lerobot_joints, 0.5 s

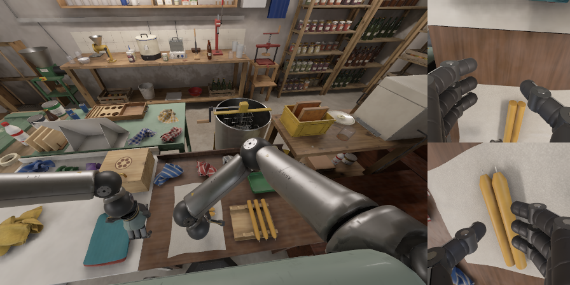R joints 71 -7 -123 103 -80 -46 41, 361 17 72, 42 -6 -90, -88 20 -42, 28, tips 0 -24 145, 23 22 147, 0 22 147, -23 22 146. L joints 88 56 -125 129 -61 -23 -23, 331 265 133, 0 0 -100, 100 -1 0, 49, tips 0 34 145, 23 -33 147, 0 -33 147, -23 -33 147. Torso joints 888. Base. Camera 134 -6 816, 68 -8 -73, -11 -99 0
{"right_j1.pos": 71.3, "right_j2.pos": -6.8, "right_j3.pos": -123.1, "right_j4.pos": 103.0, "right_j5.pos": -80.2, "right_j6.pos": -46.4, "right_j7.pos": 41.4, "right_grip.pos": 23, "right_thumb_x.pos": 0.0, "right_thumb_y.pos": -24.0, "right_thumb_z.pos": 144.7, "right_index_x.pos": 23.0, "right_index_y.pos": 22.4, "right_index_z.pos": 146.7, "right_middle_x.pos": 0.0, "right_middle_y.pos": 22.1, "right_middle_z.pos": 146.6, "right_ring_x.pos": -23.0, "right_ring_y.pos": 22.1, "right_ring_z.pos": 146.5, "left_j1.pos": 88.4, "left_j2.pos": 55.8, "left_j3.pos": -125.5, "left_j4.pos": 129.0, "left_j5.pos": -60.6, "left_j6.pos": -23.1, "left_j7.pos": -22.9, "left_grip.pos": 39, "left_thumb_x.pos": 0.0, "left_thumb_y.pos": 34.2, "left_thumb_z.pos": 144.8, "left_index_x.pos": 23.0, "left_index_y.pos": -32.7, "left_index_z.pos": 146.7, "left_middle_x.pos": 0.0, "left_middle_y.pos": -32.7, "left_middle_z.pos": 146.7, "left_ring_x.pos": -23.0, "left_ring_y.pos": -32.7, "left_ring_z.pos": 146.7, "t1.pos": 888.4, "forward.pos": 0.0, "left.pos": 0.0, "turn_left.pos": 0.0}

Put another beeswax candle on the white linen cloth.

{"right_j1.pos": 77.8, "right_j2.pos": -1.4, "right_j3.pos": -126.8, "right_j4.pos": 109.4, "right_j5.pos": -74.8, "right_j6.pos": -37.6, "right_j7.pos": 57.8, "right_grip.pos": 23, "right_thumb_x.pos": 0.0, "right_thumb_y.pos": -23.6, "right_thumb_z.pos": 144.5, "right_index_x.pos": 23.0, "right_index_y.pos": 22.5, "right_index_z.pos": 146.6, "right_middle_x.pos": 0.0, "right_middle_y.pos": 22.2, "right_middle_z.pos": 146.6, "right_ring_x.pos": -23.0, "right_ring_y.pos": 22.3, "right_ring_z.pos": 146.4, "left_j1.pos": 88.4, "left_j2.pos": 55.8, "left_j3.pos": -125.5, "left_j4.pos": 129.1, "left_j5.pos": -60.5, "left_j6.pos": -23.2, "left_j7.pos": -23.0, "left_grip.pos": 39, "left_thumb_x.pos": 0.0, "left_thumb_y.pos": 34.7, "left_thumb_z.pos": 144.8, "left_index_x.pos": 23.0, "left_index_y.pos": -33.1, "left_index_z.pos": 146.8, "left_middle_x.pos": 0.0, "left_middle_y.pos": -33.1, "left_middle_z.pos": 146.8, "left_ring_x.pos": -23.0, "left_ring_y.pos": -33.1, "left_ring_z.pos": 146.8, "t1.pos": 888.6, "forward.pos": -0.2, "left.pos": 0.0, "turn_left.pos": 0.0}
